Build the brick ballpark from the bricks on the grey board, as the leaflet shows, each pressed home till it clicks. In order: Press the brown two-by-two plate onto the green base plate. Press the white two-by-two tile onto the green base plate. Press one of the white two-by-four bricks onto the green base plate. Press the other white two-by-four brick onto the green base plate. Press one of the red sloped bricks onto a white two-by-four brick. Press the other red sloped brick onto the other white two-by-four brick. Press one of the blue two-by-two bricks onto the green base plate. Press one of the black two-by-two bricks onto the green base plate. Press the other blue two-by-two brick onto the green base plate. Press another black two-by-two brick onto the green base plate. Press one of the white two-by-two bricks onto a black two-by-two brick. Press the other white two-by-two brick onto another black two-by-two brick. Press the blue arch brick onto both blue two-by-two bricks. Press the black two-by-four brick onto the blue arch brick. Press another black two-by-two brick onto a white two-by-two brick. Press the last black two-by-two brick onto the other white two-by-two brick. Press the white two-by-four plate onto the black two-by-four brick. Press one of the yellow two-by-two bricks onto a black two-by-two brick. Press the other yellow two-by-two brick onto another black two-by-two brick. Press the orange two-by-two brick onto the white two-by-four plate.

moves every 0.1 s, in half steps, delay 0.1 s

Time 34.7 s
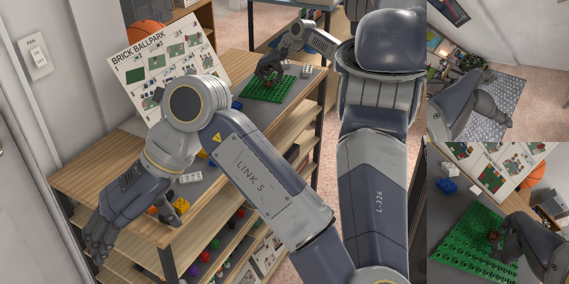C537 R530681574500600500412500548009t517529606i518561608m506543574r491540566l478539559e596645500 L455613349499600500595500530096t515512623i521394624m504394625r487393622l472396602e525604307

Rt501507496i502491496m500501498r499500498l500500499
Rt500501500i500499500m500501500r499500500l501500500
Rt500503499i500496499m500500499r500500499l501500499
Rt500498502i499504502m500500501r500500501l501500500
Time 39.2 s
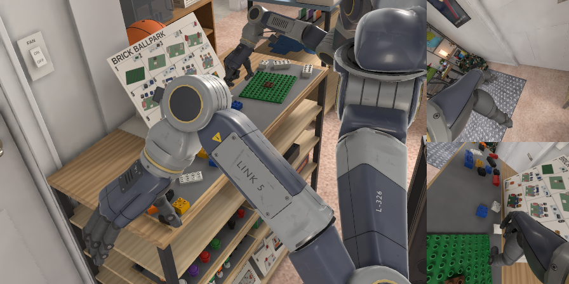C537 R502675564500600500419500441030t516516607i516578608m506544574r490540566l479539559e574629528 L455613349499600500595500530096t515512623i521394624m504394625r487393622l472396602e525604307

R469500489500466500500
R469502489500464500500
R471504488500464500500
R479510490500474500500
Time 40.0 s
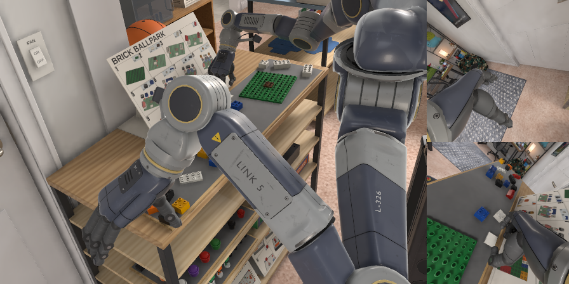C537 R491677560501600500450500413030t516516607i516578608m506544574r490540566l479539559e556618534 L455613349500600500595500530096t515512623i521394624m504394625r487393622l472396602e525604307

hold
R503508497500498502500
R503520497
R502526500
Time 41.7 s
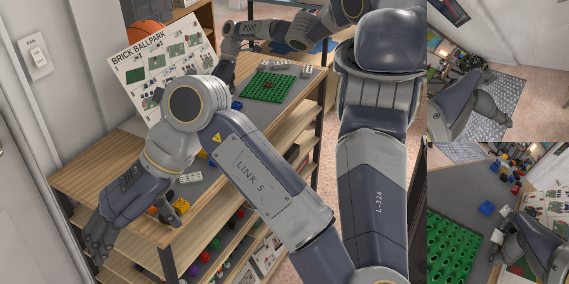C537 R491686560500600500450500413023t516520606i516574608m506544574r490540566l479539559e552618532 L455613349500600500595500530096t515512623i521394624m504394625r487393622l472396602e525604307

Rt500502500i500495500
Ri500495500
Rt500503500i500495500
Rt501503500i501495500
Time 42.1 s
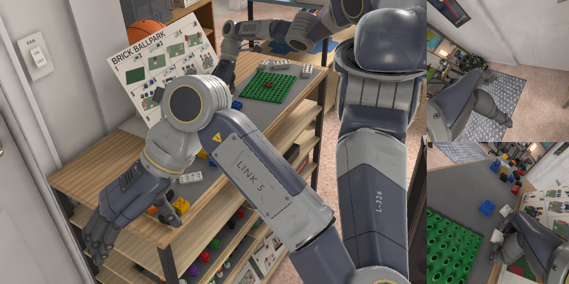C537 R491686560500600500450500413018t516523607i517568608m506544574r490540566l479539559e552618532 L455613349499600500595500530096t515512623i521394624m504394625r487393622l472396602e525604307

Rt500500499i500499500
Rt500502499i500498499m500500498r500500498l500500499
Rt500503499i500497498m500500497r500500497l500500497
Rt500504499i501496498m500500497
Rm500500497r500500497l501500497
R502500498m500500497r500500497
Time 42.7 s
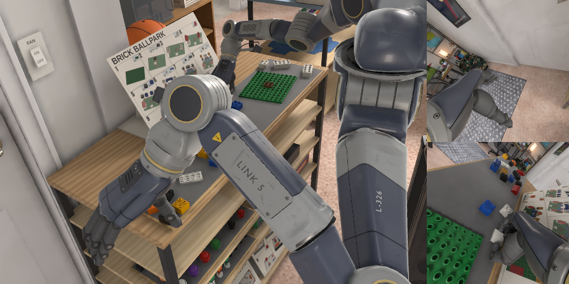C537 R491686560500600500450500413016t517525606i517567608m506544571r490540563l479539557e552618532 L455613349499600500595500530096t515512623i521394624m504394625r487393622l472396602e525604307

Rm500500497l500501498
Rm500500497r500500497l500501498
R502498498
R502480498m500500497r500501498l500501498
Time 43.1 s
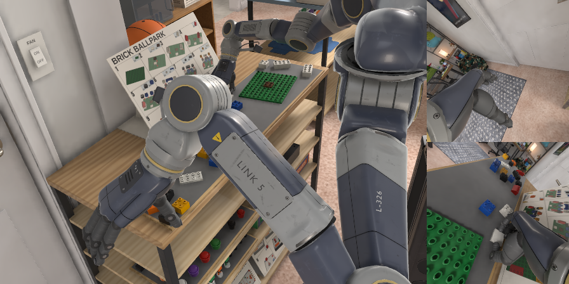C537 R491686560500600500450500413016t517525606i518567608m506544568r490540560l479540554e552618532 L455613349499600500595500530096t515512623i521394624m504394625r487393622l472396602e525604307

R502460498
R504456499
R504462499500502500500m500501499r499501499e516496509
R504474501500516500500
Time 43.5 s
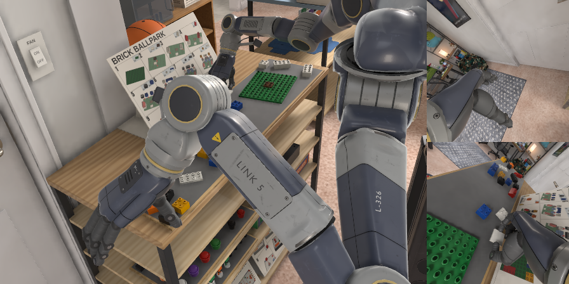C537 R491680560500600500451500413016t517525607i518567608m506544565r490541558l479541552e555619533 L455613349500600500595500530096t515512623i521394624m504394625r487393622l472396602e525604307

R507484505500528500500
R510490506500536500500
R512492506500538500500
R514496507500538502500
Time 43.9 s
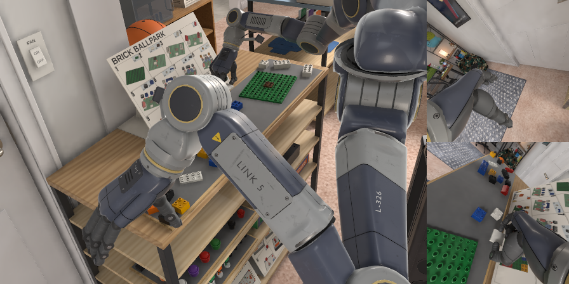C537 R492676561500600501436500424016t517525607i518567608m506545564r490542558l478541552e563622533 L455613349500600500595500530096t515512623i521394624m504394625r487393622l472396602e525604307

R514496507500536502500
R512496508500536500500
R510496508500538500500
R512498508500538502500
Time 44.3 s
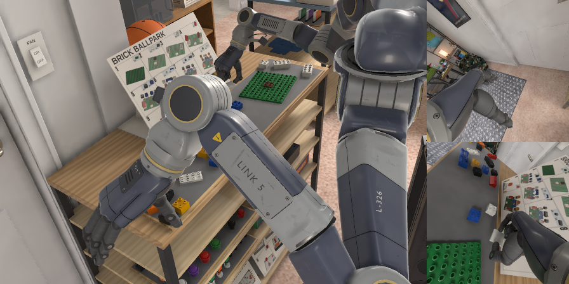C537 R495675563500600500417500445016t517525607i518567608m506545564r490542558l478541552e570629528 L455613349499600500595500530096t515512623i521394624m504394625r487393622l472396602e525604307

R514498507500536500500e528520479
R514498507500536500500e527518482
R512498508500536500500
R512498508500538500500
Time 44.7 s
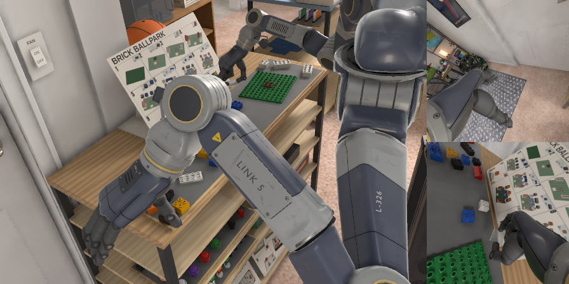C537 R497675565500600500404500471016t517525607i518567608m506545564r490542558l478541552e576634524 L455613349500600500595500530096t515512623i521394624m504394625r487393622l472396602e525604307

R512498510500538502500
R512498508500536502500
R512498508500536500500
R514498509502538500500
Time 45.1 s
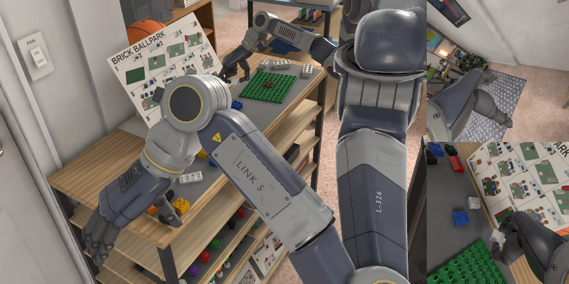C537 R500675567499600500400499498016t517525607i518567608m506545564r490542558l478541552e580638517 L455613349500600500595500530096t515512623i521394624m504394625r487393622l472396602e525604307

R514500509502538500500
R512500508500536500500
R512498508500536500500
R512498508500538500500
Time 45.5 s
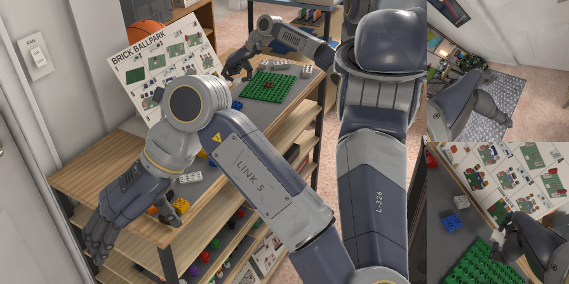C537 R502675569500600501404500527016t517525607i518567608m506545564r490542558l478541552e581642511 L455613349499600500595500530096t515512623i521394624m504394625r487393622l472396602e525604307

R512500508500538500500
R512500508500536500500
R512498510500536500500
R512500510500536500500
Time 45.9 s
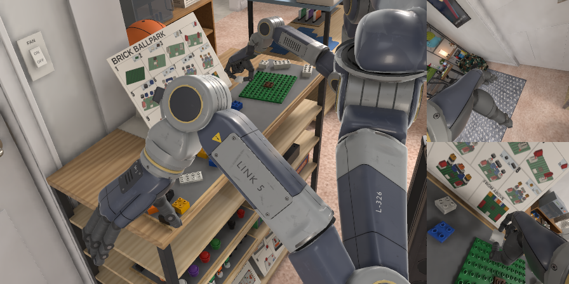C537 R504675571500600500415500553016t517525607i518567608m506545564r490542558l478541552e581645506 L455613349499600500595500530096t515512623i521394624m504394625r487393622l472396602e525604307

R512500508502536500500e499504488
R512500508502538500500
R514498509500538500500
R512500508500536500500
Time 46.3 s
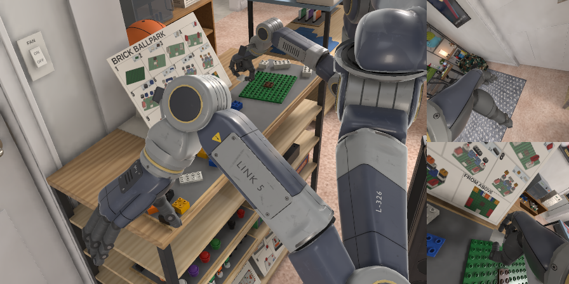C537 R507675573500600501433499575016t517525607i518567608m506545564r490542558l478541552e580646503 L455613349499600500595500530096t515512623i521394624m504394625r487393622l472396602e525604307

R512502508500538500500
R512502508500538500500
R512500510500536500500
R514500509500536500500
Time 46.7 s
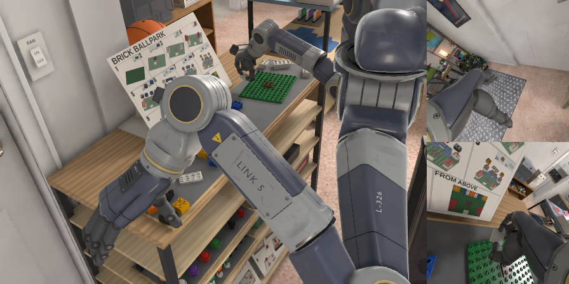C537 R509675574500600500457500590016t517525607i518567608m506545564r490542558l478541552e578647501 L455613349499600500595500530096t515512623i521394624m504394625r487393622l472396602e525604307

R512500510500538500500
R512502510500538500500
R512502510500538500500
R512502508500536500500
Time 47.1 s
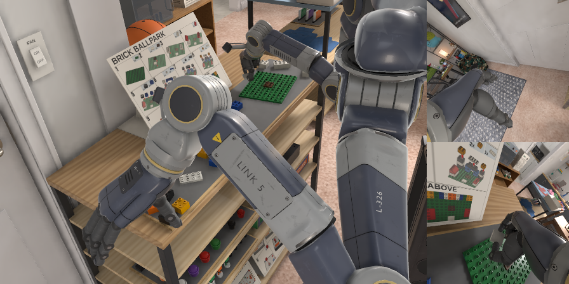C537 R512675577500600500484500599016t517525607i518567608m506545564r490542558l478541552e575647502 L455613349499600500595500530096t515512623i521394624m504394625r487393622l472396602e525604307

R512504508500536500500
R512504510502538500500e488492519
R512504508502538500500
R512504508500536500500
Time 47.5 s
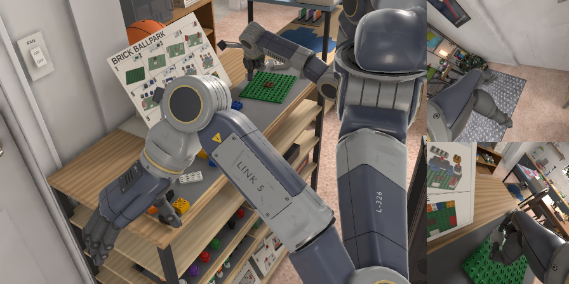C537 R514676578500600501513499599016t517525607i518567608m506545564r490542558l478541552e572645505 L455613349499600500595500530096t515512623i521394624m504394625r487393622l472396602e525604307

R512506508500536500500
R510508506500532500500
R507510505500526500500
R504516501500516500500
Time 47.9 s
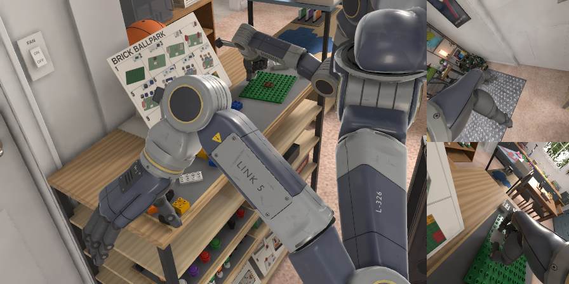C537 R516678580500600501539499592016t517525607i518567608m506545564r490542558l478541552e568644508 L455613349499600500595500530096t515512623i521394624m504394625r487393622l472396602e525604307

R502518500
R502512500
R502504500
hold
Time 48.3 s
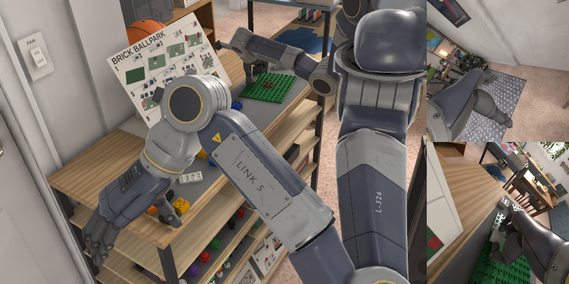C537 R516681580500600501545499589016t517525607i518567608m506545564r490542558l478541552e567643509 L455613349500600500595500530096t515512623i521394624m504394625r487393622l472396602e525604307

hold
R500506500
R500512500500498500500
R500512500
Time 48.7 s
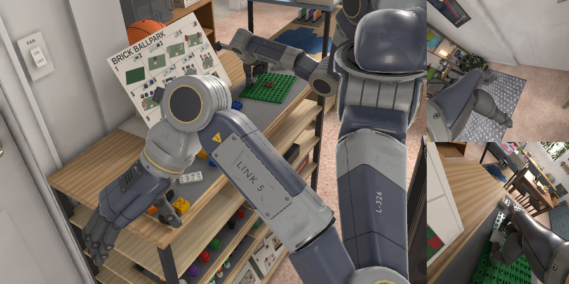C537 R516682580500600501545499589016t517525607i518567608m506545564r490542558l478541552e567643509 L455613349499600500595500530096t515512623i521394624m504394625r487393622l472396602e525604307

R502508500
R502506500
R502506500
hold
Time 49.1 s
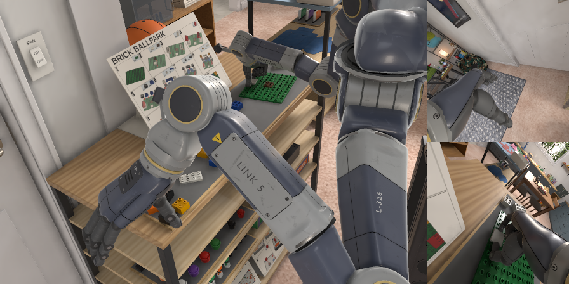C537 R516684580500600501544499590016t517525606i518568608m506545564r490542558l478541552e567643508 L455613349499600500595500530096t515512623i521394624m504394625r487393622l472396602e525604307

hold
R502502500498500500500t499501499i500496499
Rt500501500i500499500
R502502502498500500500t500499500i500501500
R502500500t500498500i500502500
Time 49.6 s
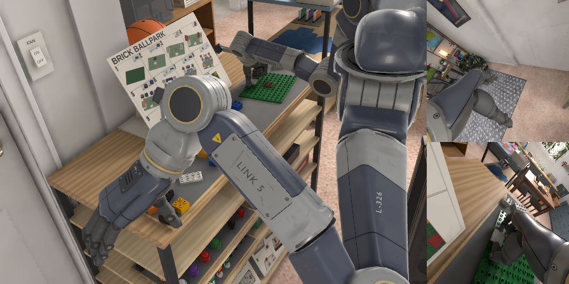C537 R516684580500600500544500590016t517525606i517568608m506545564r490542558l478541552e567643508 L455613349500600500595500530096t515512623i521394624m504394625r487393622l472396602e525604307

R502494500t500496501i500504500
R502490500t500495500i500504500
R502484500i499505500m500499504r500500502l500499502
R503484497i499503500m500499507l501498503
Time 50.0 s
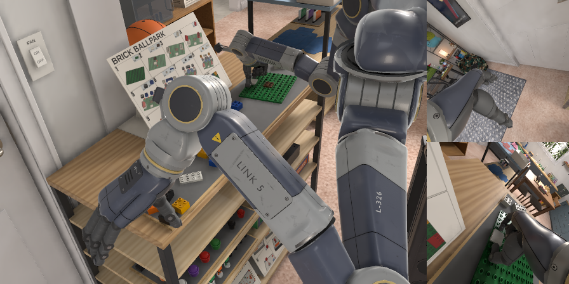C537 R516683580500600500544500590022t517521607i517572608m506545564r490542558l478541552e567643508 L455613349500600500595500530096t515512623i521394624m504394625r487393622l472396602e525604307

R503490497m500499507r500499506l500499505
R502496500t499500500m500500505
Rm500500503r500499505l500500503
Rm500500502r500500502
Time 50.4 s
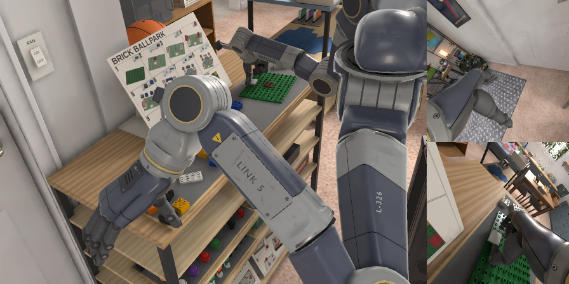C537 R516681580500600500544500590025t517519606i516574608m506544572r490541563l478539557e567643508 L455613349499600500595500530096t515512623i521394624m504394625r487393622l472396602e525604307

Rt501503500i501496500r500500502l501500502
R502498500t501511500i501488500m500500501
Ri501488500
Rt501508500i501495500
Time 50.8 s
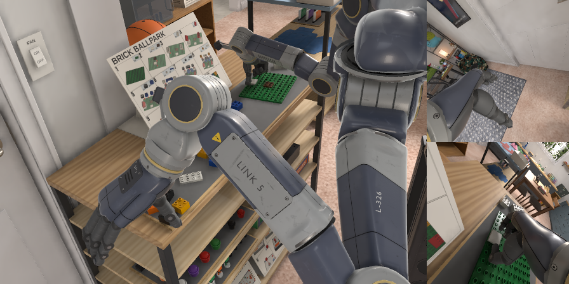C537 R516681580500600500544500590019t517523606i517570608m506543574r490540566l479539559e567643508 L455613349500600500595500530096t515512623i521394624m504394625r487393622l472396602e525604307

Rt500502500
Rt500500498i501494497m500500499r500500499l500500499
Rt500496500i500497500m500500501r501500500l500499500
Rt500502501m500500501
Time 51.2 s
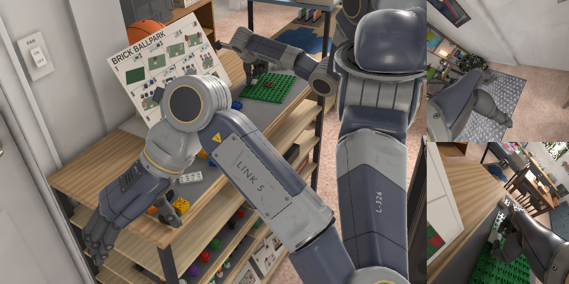C537 R516681580500600500544500590008t517530606i518563607m506543574r490541566l479539560e567643508 L455613349500600500595500530096t515512623i521394624m504394625r487393622l472396602e525604307

Rt501504499i501497499m500500499r500500499l501500500
Rt501514494i502488493m500500497r499500497l501501498
Rt500501499i500499499m500501500r499500500l500501500
Rt500498502i499505503m500500501r500500501l500500501
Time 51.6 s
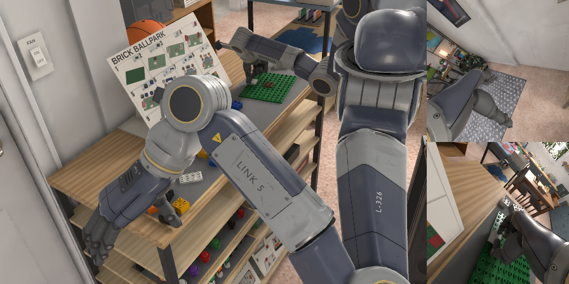C537 R516681580500600500544500590000t518535604i519556605m506543573r490541565l479539559e567643508 L455613349500600500595500530096t515512623i521394624m504394625r487393622l472396602e525604307

Rm500500502
Rt500498502
hold
R502500500
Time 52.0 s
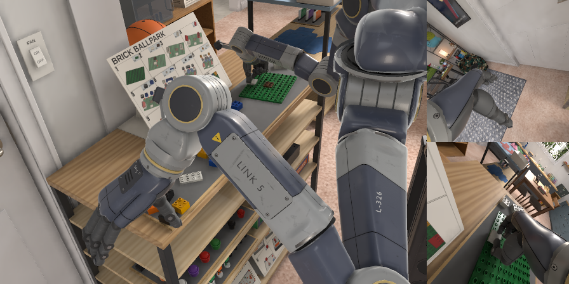C537 R516681580500600500544500590005t518533607i518561608m506543574r490541566l479539560e567643508 L455613349500600500595500530096t515512623i521394624m504394625r487393622l472396602e525604307

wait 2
R502502500
hold
R502504500
R502506500
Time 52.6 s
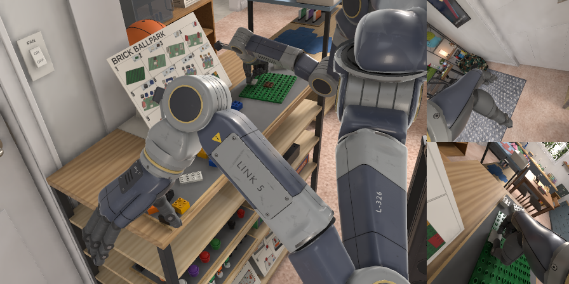C537 R516682580500600500544500590005t518533607i518561608m506543574r490541566l479539560e567643508 L455613349500600500595500530096t515512623i521394624m504394625r487393622l472396602e525604307

R502508500
R502510500
R502514500
R502520500
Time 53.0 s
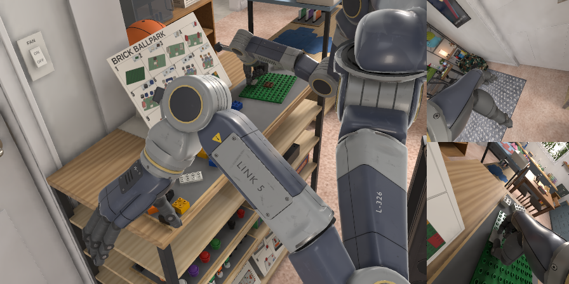C537 R516683580500600500544500590004t518533606i518561607m506543574r490541566l479539560e567643508 L455613349499600500595500530096t515512623i521394624m504394625r487393622l472396602e525604307

R502524500498500500500
hold
Rt500499501
Ri500501502
Rt500498502
R502514498t500493504i499507503
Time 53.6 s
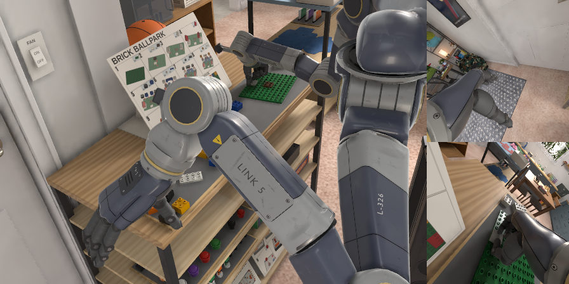C537 R516684580499600501544499590004t517534605i518560606m506543574r490541566l479539560e567644508 L455613348499600500595500530096t515512623i521394624m504394625r487393622l472396602e525604307

R502502498t499489502i498512503
R503482497t499486502i497514502
R504450499t499488501i498511502e501492514
R504428501t500498499i500502499e499486523
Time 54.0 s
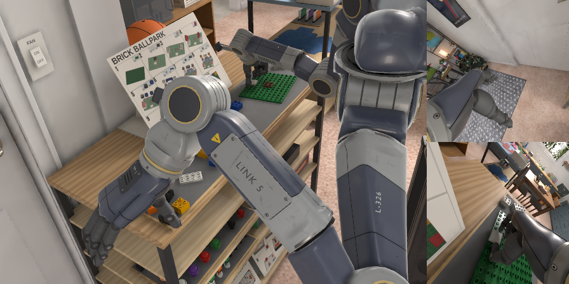C537 R516681580500600500544501590021t517522607i516572609m506543574r490541566l479539560e567644508 L455613349500600500595500530096t515512623i521394624m504394625r487393622l472396602e525604307

R504450499t500503499i500497499
R502482498i501496499
Rt500503500i500497500
hold
